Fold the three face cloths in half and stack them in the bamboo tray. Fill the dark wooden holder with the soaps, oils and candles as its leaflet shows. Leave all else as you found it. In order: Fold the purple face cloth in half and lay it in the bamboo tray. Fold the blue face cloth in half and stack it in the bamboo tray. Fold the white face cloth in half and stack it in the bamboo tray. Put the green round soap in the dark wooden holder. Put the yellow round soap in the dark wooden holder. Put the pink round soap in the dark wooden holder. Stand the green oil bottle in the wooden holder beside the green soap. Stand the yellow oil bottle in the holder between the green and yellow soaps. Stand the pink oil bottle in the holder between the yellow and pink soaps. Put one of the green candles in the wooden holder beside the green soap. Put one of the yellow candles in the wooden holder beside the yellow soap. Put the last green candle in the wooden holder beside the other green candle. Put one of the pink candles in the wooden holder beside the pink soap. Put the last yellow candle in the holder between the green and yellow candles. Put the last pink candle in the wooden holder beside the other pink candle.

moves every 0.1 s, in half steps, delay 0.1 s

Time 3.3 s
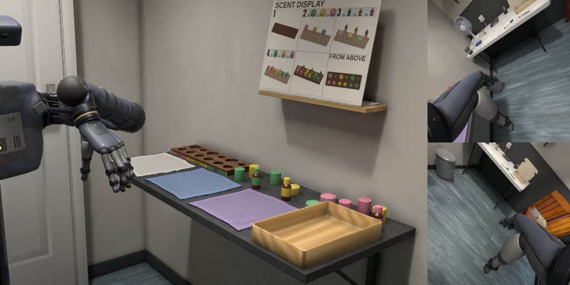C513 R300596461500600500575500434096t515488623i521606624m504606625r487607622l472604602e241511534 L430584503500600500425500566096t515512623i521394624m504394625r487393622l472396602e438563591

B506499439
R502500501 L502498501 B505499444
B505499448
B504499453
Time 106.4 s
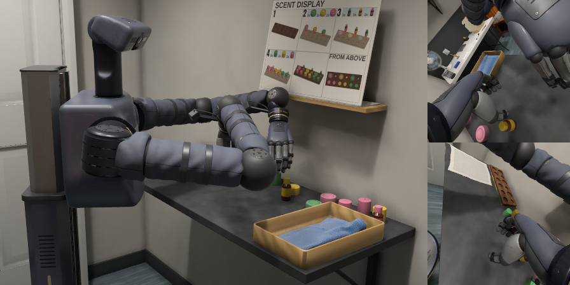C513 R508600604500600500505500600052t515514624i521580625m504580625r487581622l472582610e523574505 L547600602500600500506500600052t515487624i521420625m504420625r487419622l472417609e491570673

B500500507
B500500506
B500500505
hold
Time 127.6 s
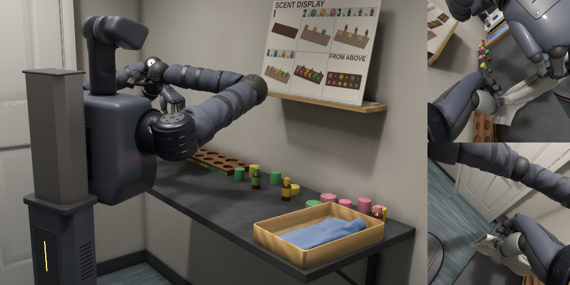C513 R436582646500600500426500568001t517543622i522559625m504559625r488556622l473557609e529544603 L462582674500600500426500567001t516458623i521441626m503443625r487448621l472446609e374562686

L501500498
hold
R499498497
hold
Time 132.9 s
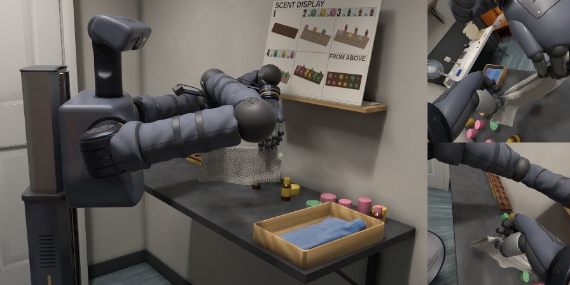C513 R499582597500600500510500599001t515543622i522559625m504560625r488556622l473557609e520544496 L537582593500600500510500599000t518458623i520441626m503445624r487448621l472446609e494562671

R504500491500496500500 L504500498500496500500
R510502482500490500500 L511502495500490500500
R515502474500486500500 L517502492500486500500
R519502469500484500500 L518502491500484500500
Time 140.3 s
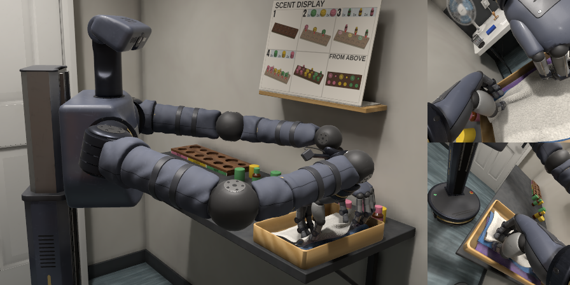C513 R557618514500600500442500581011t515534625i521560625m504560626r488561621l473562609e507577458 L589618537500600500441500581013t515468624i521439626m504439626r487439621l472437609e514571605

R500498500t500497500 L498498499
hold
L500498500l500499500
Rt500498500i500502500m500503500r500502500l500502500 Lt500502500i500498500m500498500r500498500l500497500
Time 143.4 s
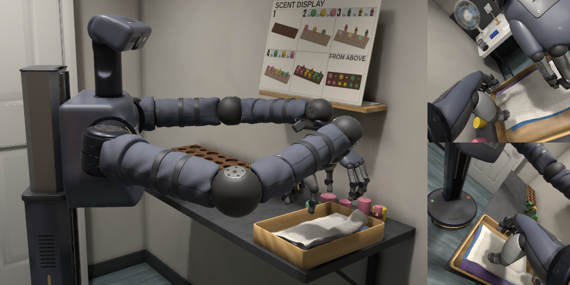C513 R552600521500600500442500581057t515511625i521583625m504583626r487584622l472585609e509571459 L583601544500600500441500581056t515488625i521417626m504417626r487419622l473417610e515562620

L498512506t500496500i500505500m500505500r500505500l500503500
L497514508t500496500i500505500m500505500r500505500l500504500
L499516509i500505500m500505500r500505500l500508500
L499516509t500496500i500505500m500505500r500505500l500504500
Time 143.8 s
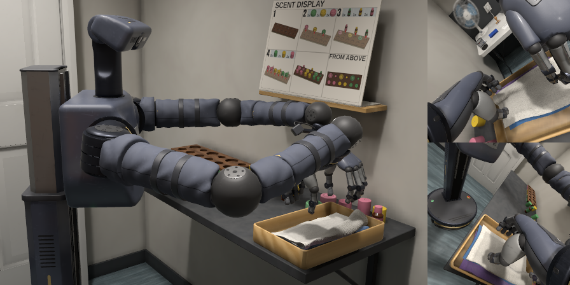C513 R552600521500600500442500581057t515511625i521583625m504583626r487584622l472585609e509571459 L583604545500600500441500581044t515482624i521424625m504423625r487425622l472422610e515563622

L497518508t500493500i500505500m500508500r500505500l500504500
L497518508t500495500i500505500m500505500r500505500l500504500
L498518506t500493500i500509500m500508500r500505500l500508500
L499516504t500496500i500505500m500505500r500505500l500504500
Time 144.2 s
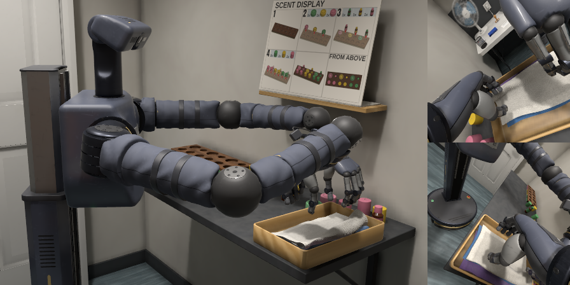C513 R552600521500600500442500581057t515511625i521583625m504583626r487584622l472585609e509571459 L583608547500600500441500581031t515476624i521430625m504430625r487431622l472428610e514566624

L499518504t500496500i500505500m500505500r500505500l500505500
L502518504t500496500i500505500m500505500r500505500l500505500
L503518502t500496500i500505500m500505500r500505500l500506500
L503518499t500496500i500504500m500504500
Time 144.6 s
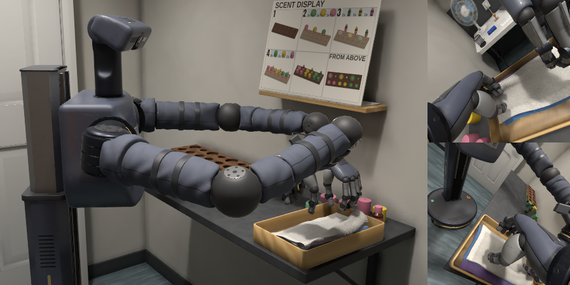C513 R552600521500600500442500581057t515511625i521583625m504583626r487584622l472585609e509571459 L583612548500600500441500581019t515471624i521437626m504437625r487437622l472435610e514568624

L503520499t500496500i500503500m500504500r500503500l500503500
L503520499t500496500
L503518499t500496499i500503499m500502499r500503500l500502500
L504514498t500497500i500502500m500502500
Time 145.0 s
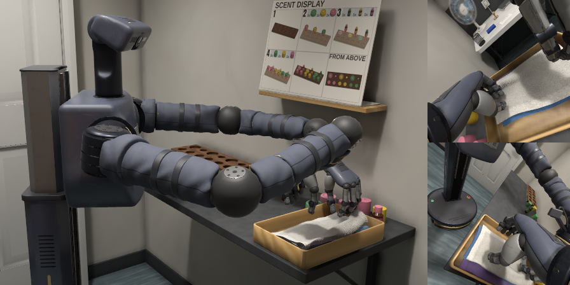C513 R552600521500600500442500581057t515511625i521583625m504583626r487584622l472585609e509571459 L584616548500600500441500581010t515466624i521441626m504442625r487441622l472439610e514570623

L504510498t500495498i500503499m500502499r500507500l500506500
L504506493t501488496i499506498m500503499
L507502490t500499500i500501500m500501500r500502500l501503500
L509502487t500495499i500503499m500501500r500502500l501502499
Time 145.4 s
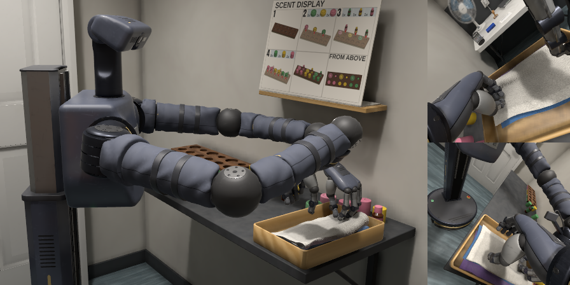C513 R552600521500600500442500581057t515511625i521583625m504583626r487584622l472585609e509571459 L585618547500600500441500581000t516458622i521446624m504444624r487447622l472445610e514571621

L512502486t501491497i500505498m500502499
L512500482t499504502i500498501m500499501r500496500l500496500
L514500483m500498501
L511500483
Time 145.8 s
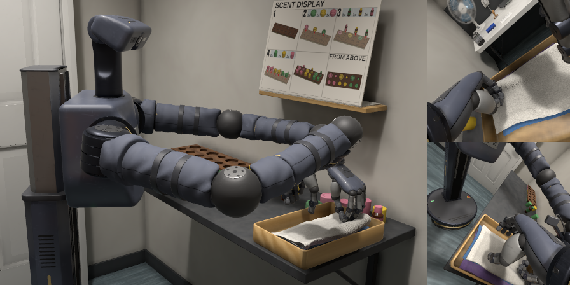C513 R552600521500600500442500581057t515511625i521583625m504583626r487584622l472585609e509571459 L587618543499600500441500581000t515458623i521445625m504445625r487446622l473443609e514571614

L510502485
L508502488
L507504490
L507504490
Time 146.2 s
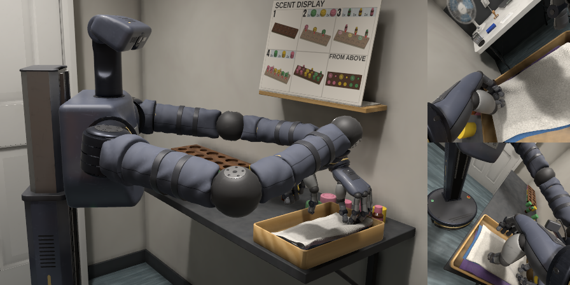C513 R552600521500600500442500581057t515511625i521583625m504583626r487584622l472585609e509571459 L589619540500600500441500581005t515463625i521443626m504443625r487443622l473441609e514571608

L506504492
L506504492
L506504494
L505504496
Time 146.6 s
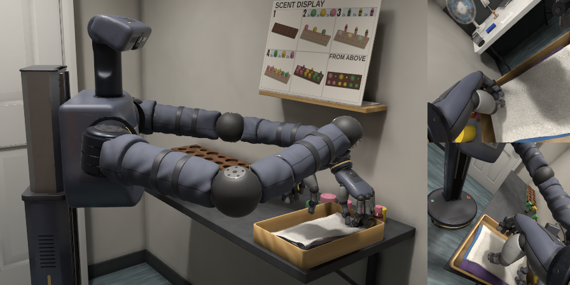C513 R552600521500600500442500581057t515511625i521583625m504583626r487584622l472585609e509571459 L591620538500600500441500581005t515463625i521443626m504443625r487443622l473441609e513571604

L503502495
L502498497
L502494497
L501490498
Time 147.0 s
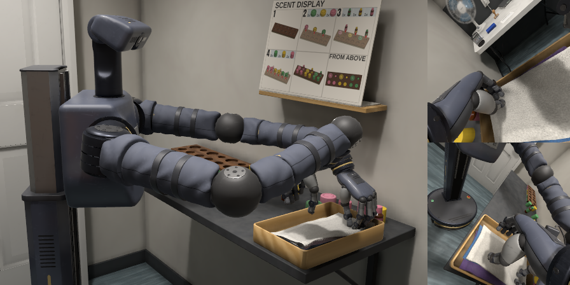C513 R552600521500600500442500581057t515511625i521583625m504583626r487584622l472585609e509571459 L591620538500600500441500581005t515463625i521443626m504443625r487443622l473441609e513571601

L501486498
L500484500
L498482499t500502500i500498500m500498500r500498500l500498500
L498478503
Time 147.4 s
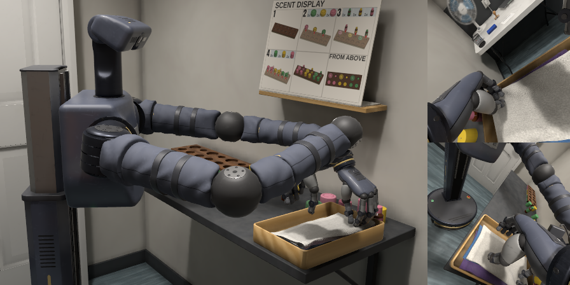C513 R552601521500600500442500581057t515511625i521583625m504583626r487584622l472585609e509571459 L592618537500600500441500581005t515463625i521443626m504443625r487443622l473441609e513570601

L494474506t500503500i500497500m500497500r500497500l500497500
L489470509
L485468512t501503500i500497500m500497500r500497500l500497500e505482539
L482464512e504476541
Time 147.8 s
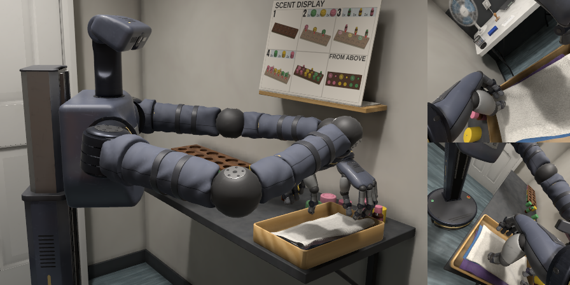C513 R552601521500600500442500581057t515511625i521583625m504583626r487584622l472585609e509571459 L590612538500600500441500581011t514466625i521441626m504440625r487440622l473438609e514568605

L481462514t500503500i500497500m500497500r500497500l500497500
L481466514
L482470512t500503500i500497500m500497500r500497500l500497500
L486476510
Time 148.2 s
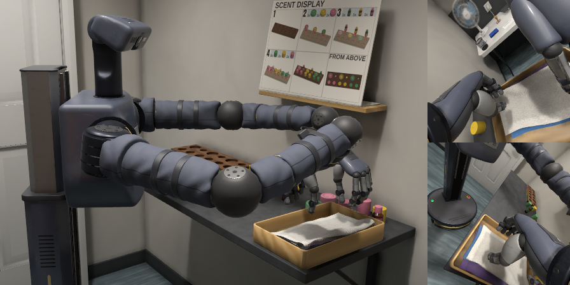C513 R552600521500600500442500581057t515511625i521583625m504583626r487584622l472585609e509571459 L587604541500600500441500581017t515469625i521438625m504437625r487437622l473435609e515563614

L490482508
L495490504
hold
hold
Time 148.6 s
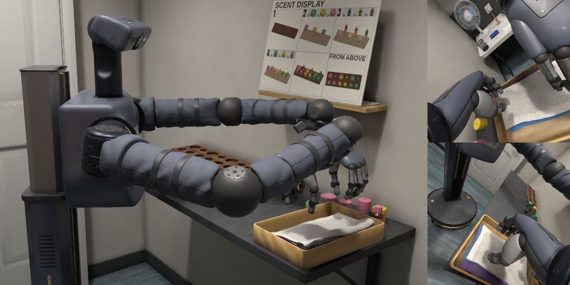C513 R552600521500600500442500581057t515511625i521583625m504583626r487584622l472585609e509571459 L584601543500600500441500581021t515471625i521436625m504435625r487435622l473433610e515561618

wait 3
Lt500504500i500494501m500498500r500501499
Lt500517502i501480503m500487502r501511493l501505498
Lt500531501i502469501m501473502r502525473l505520487
Lt500535498i502469498m502467501r503523458l507529468
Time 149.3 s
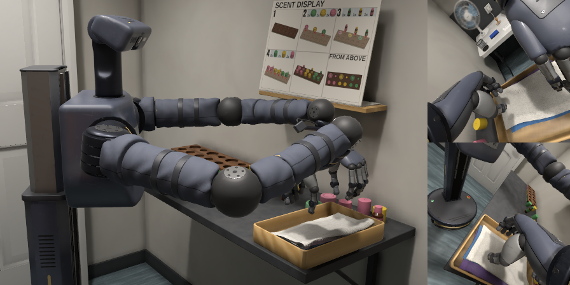C513 R552600521500600500442500581057t515511625i521583625m504583626r487584622l472585609e509571459 L584601543500600500441500581040t515480626i522423628m504428627r488442618l473436608e515561617

Lt500526496i502477496m502471498r502512458l506523459
Lr500501475l501508468
Lr500500490l500500483
Lr500500498l499498493
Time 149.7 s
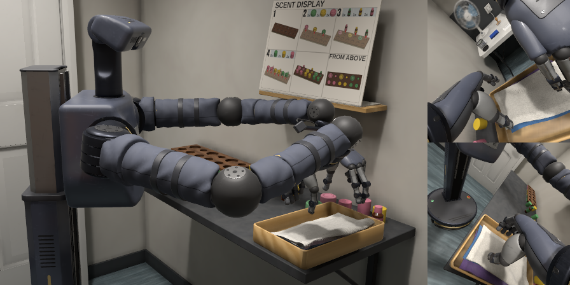C513 R552600521500600500442500581057t515511625i521583625m504583626r487584622l472585609e509571459 L584601543500600500441500581096t515511623i524394624m506395626r490460572l479462566e515561617

R498500499l500501500 L499498502t500499501i500502501m500501500r500500498l500499496
R492496494500504500500 L498498511501494498500m500502500r500500498l500499497
R483494489500508500500t500499500 L497500519504488498500t500496501i500504501m500504500r500500496
R478490485500512500500 L494502527505482496500t500495502
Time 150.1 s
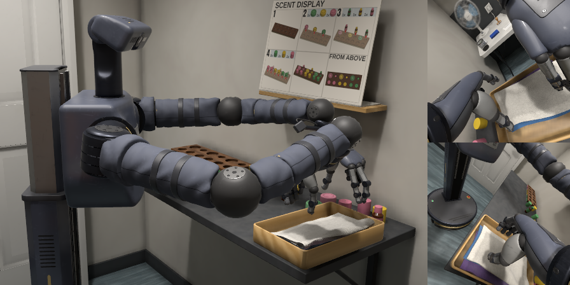C513 R551600520500600500444500583057t515511625i521583625m504583626r487584622l472586609e507571456 L584601544500600501439500579096t515511623i524397625m506395625r490460569l478461560e515561620

R474488482500514500500i500501500m500501500r500501500 L491502530506478494500t500490503i500504501m500506500r500500497l501500498
R471486478500516500500 L493502536506474494500t500498501i500498499m501500500r500500499l501500500
R468486476500518500500t500499500l500501500 L491502538508472496500t500494501i500498499m500503500r500499498l500500499e492474533
R465486474500520500500e461494457 L492502540509472494500t500502499i500495498m500502500r500499500l500500501
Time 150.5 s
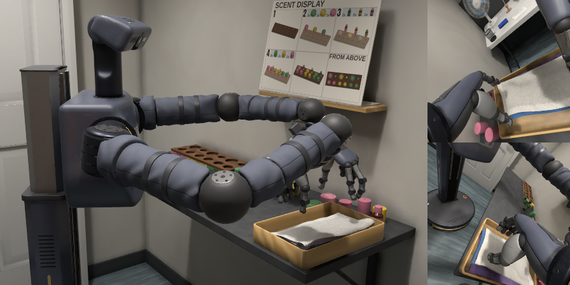C513 R546598517500600500452500587059t515510625i521584625m504584626r487584622l472586609e502571451 L583601550503600505428499569087t515504625i523404627m506400625r490460566l479461559e514559627

R463486473502520501500i500501500m500501500r500501500e455486453 L491502542509472494500t500499499i500497498m500505500
R461486471502520501500e454490457 L490502544509470494500t500500499m500504500r500500501
R461486471500522500500t500499500i500501500r500501500l501501500e452496460 L490504544509470494500t500497499i501501498m500505500e494486520
R461486471500522500500 L494502542509472494500t500499500i501500499m500501500
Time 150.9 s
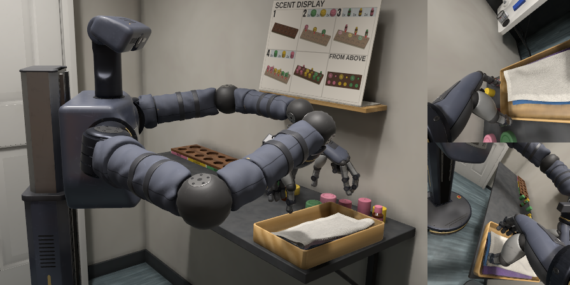C513 R537594510500600500467500595060t515509625i521584625m504585626r487585622l472587609e490569439 L581602561506599513413499549083t515503625i523405627m506404625r490459566l479461560e512552635

R460490470500522500500t500499500i500501500m500501500r500501500 L492508540509472497500t500494501i500497499m500503500r500500499l500500499
R461488471500520500500 L494502537508476496500t500496500i500497499m500503500r500501500l500501500
R461490471501520503500 L494504534507480497500i500502499m500504500r500501500
R460492470501522503500 L495508535507480497500t500498499i500508499m500503500r500500501
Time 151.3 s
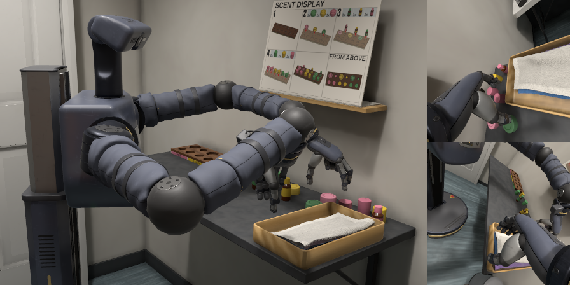C513 R529592505501600500481500598062t515509625i521585625m504585626r487586622l473588609e481568432 L580603569507598520406500533079t515498625i524402626m506407625r490460566l479461559e511551637

R458494469500522500500 L495512533507482497500t500496500i500501500m500504500r500499499l500500499
R453494466500524500500 L495516533507482500500t500499500i500502500m500502500r500499500l500499500
R451494462500526500500 L496518534507482500500t500497500i500502500
R449496461500526500500 L496522534507484500500t500492500i500506500m500503500r500500499l501500499
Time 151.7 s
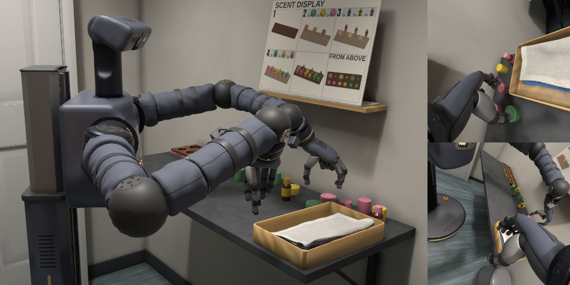C513 R518591497500600500501500600062t515509625i521585625m504585626r487586622l473588609e461565424 L579606577505597526402500517071t515495624i524407626m506411625r490460566l478461559e511551639

R448496462500526500500 L498526532507484500500t500499500m500501500r500501500l501500500
R450494464500526500500 L498528532506484499500t500497500i500501500m500502500e500500500
R453494466500524500500 L498528528506486499500t500503500i500502500r500500501e500500500
R460496470502520501500 L496526524504490501500e502508501
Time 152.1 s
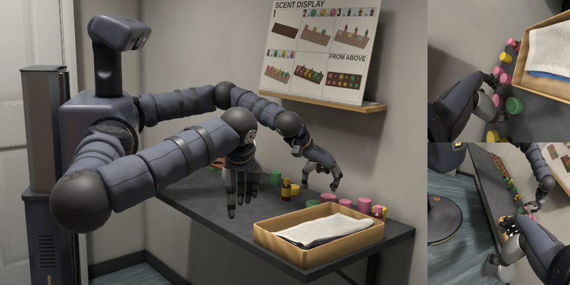C513 R507590489501600500521500598062t515509625i521585625m504585626r487586622l473588609e440561422 L579611585502595531400500505064t515491624i524411626m506413625r490460566l479461559e510552640

R468498476501516503500 L497528519504492501500t500502500i500502500e503512499
R476500482499512502500 L499526516503492499500e503514499
R486498488500508500500 L502524508
R492498494500504500500 L501520503502498501500
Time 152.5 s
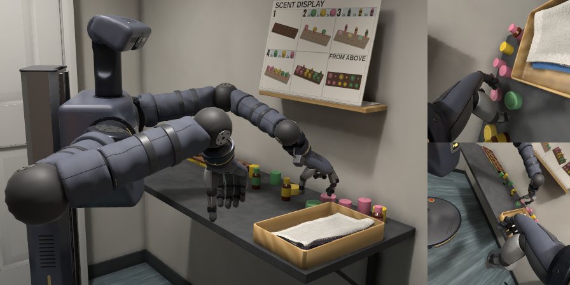C513 R501589484500600500532500595062t515509625i521585625m504585626r487586622l473588609e429559422 L578617589500594533400500499065t515493624i524413626m506413625r490460566l479461560e511555640

L499520502
Re506510499 L500520500500500500500
L500520500
R502500501 L500518500
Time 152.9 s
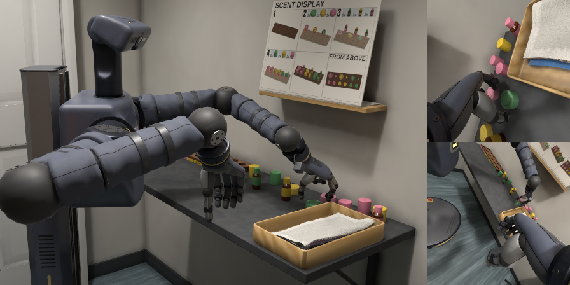C513 R500589484500600500533500594062t515509625i521585625m504585626r487586622l473588609e428560422 L578621589499594533400500498065t515493624i524413626m506413625r490460566l479461560e511557639

L500518500
L500518500
L500514500
L500510500
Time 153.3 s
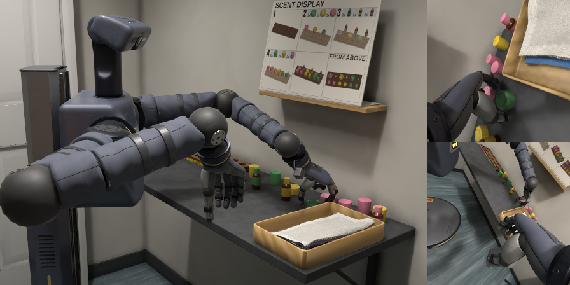C513 R500589484500600500533500594062t515509625i521585625m504585626r487586622l473588609e429560422 L578625589499594533400500499065t515493624i524413626m506413625r490460566l479461560e511559639

L499508502
hold
hold
hold
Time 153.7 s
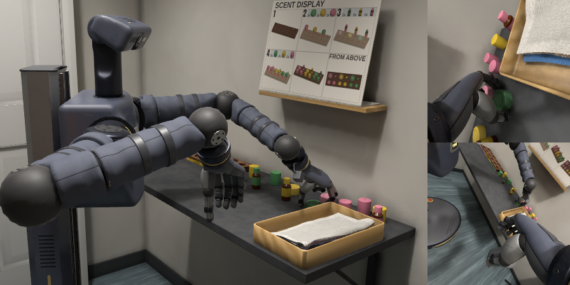C513 R500589484500600500533500594062t515509625i521585625m504585626r487586622l473588609e429560422 L578627589499594533400500499064t515493624i524413626m506414625r490460566l479461560e511560639

Lt500499500m500501500
Lt500494500i500502500m500503500r500500499l500500499
Lt500497500i500503500l500501500
Lt500497500i500502500l500501500
Lt500492499i500505499m500505499r500500498l500500499
Lt500499500i500501500m500501500r500500501l500499500
Lt500494500i500503500m500504500r500500499l500499499
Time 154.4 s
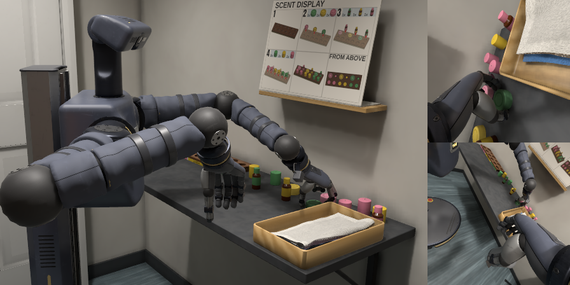C513 R500589484500600500533500594062t515509625i521585625m504585626r487586622l473588609e429560422 L578627589499594533400500499056t515488624i523417625m506417625r490460565l479461559e511560639

Lt500500501i500501500m500500501r500500501l500500501
Lt500494500i500504500m500503500r500500499l501500500
Lt501489499i500507500m500506499r500500497l500500498
Lt501489498l501500497
Lt501488497i500507499m500507498r500500497
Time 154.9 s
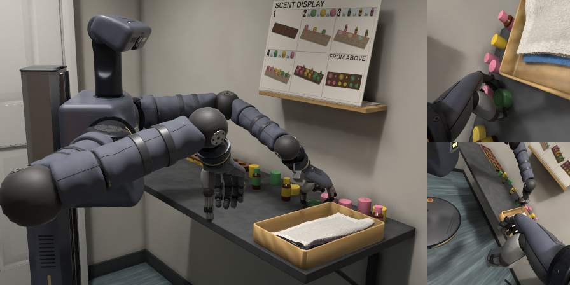C513 R500589484500600500533500594062t515509625i521585625m504585626r487586622l473588609e429560422 L578627589499594533400500499043t515480624i524422625m506422625r490460564l479461558e511560639

Lt500488498i499507499r500500497l501499498
Lt500487498i499508499m500507499l501499498
Lr500500497l500500498
Lr500500497l500500498
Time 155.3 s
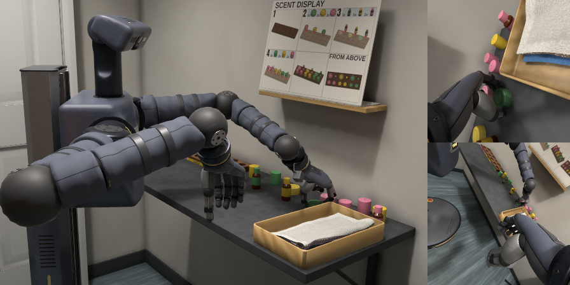C513 R500589484500600500533500594062t515509625i521585625m504585626r487586622l473588609e429560422 L578627589499594533400500499042t515480624i524423625m506423625r490460561l479460555e511560639

Ll500500498
hold
Lr500499499l500499498
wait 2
Lr499499499l500499499
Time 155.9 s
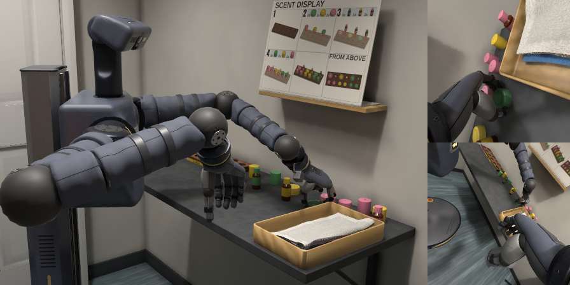C513 R500589484500600500533500594062t515509625i521585625m504585626r487586622l473588609e429560422 L578627589499594533400500499042t515480624i524423625m506423625r490459557l478458551e511560639

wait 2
L498494499r500498499
L498488499
L500482500
L500480500
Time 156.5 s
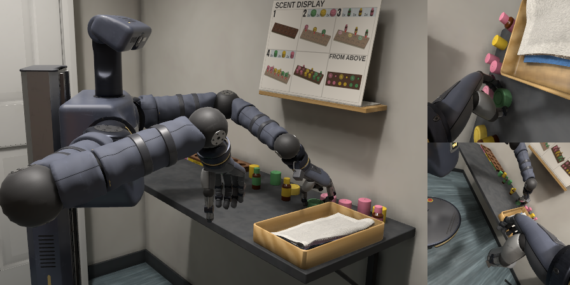C513 R500589484500600500533500594062t515509625i521585625m504585626r487586622l473588609e429560422 L578625589499594533400500499042t515480624i524423625m506423625r490457556l478458551e511559639

L498478499
L497476498
L497476498
L497476498e497480501
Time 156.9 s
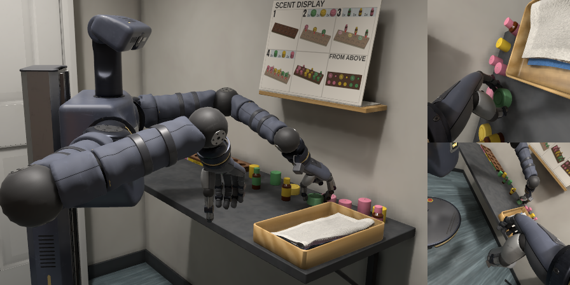C513 R500589484500600500533500594062t515509625i521585625m504585626r487586622l473588609e429560422 L578620588500594533400500499042t515480624i524423625m506423625r490457556l478458551e511557640

L493474500
L484472502500502500500
L474470506500504500500
L466468508500506500500
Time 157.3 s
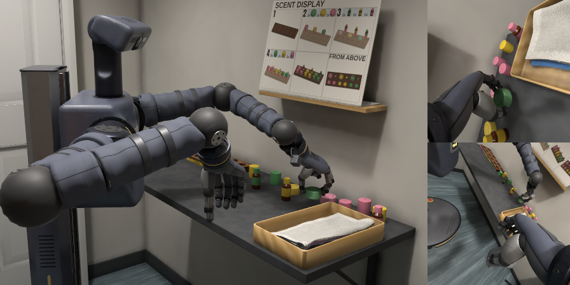C513 R500589484500600500533500594062t515509625i521585625m504585626r487586622l473588609e429560422 L575615589500594533400500500042t515480624i524423625m506423625r490457556l478458551e510553641

L459468514500506500500
L454470517500506500500
L452472521500508500500
L452476525501508503500e474478543
